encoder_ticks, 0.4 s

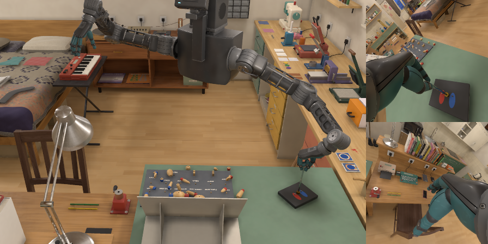R joints 108 78 -67 103 -93 95 -156, 477 -433 609, 0 0 -100, 100 0 0, 96, tips 15 -12 123, 21 106 124, 4 106 125, -13 107 122. L joints -31 63 37 70 102 -99 -113, 271 660 175, 2 -1 -100, -18 98 -1, 0, tips 16 -39 124, 16 -57 125, 7 -44 67, -10 -41 59. Torso joints 757. Base. Camera 1622 820 1186, -73 -44 -52, -52 86 0
3271,2941,1291,3219,993,3131,269,96,15,-12,123,21,106,124,4,106,125,-13,107,122,1691,2760,2472,2844,3209,921,759,0,16,-39,124,16,-57,125,7,-44,67,-10,-41,59,757,0,0,2048

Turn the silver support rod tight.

3270,2943,1291,3221,993,3128,269,96,15,-12,123,21,106,124,4,106,125,-13,107,122,1849,2945,2097,2821,3193,838,278,0,16,-44,123,17,-51,124,7,-45,66,-10,-42,58,758,0,0,2048
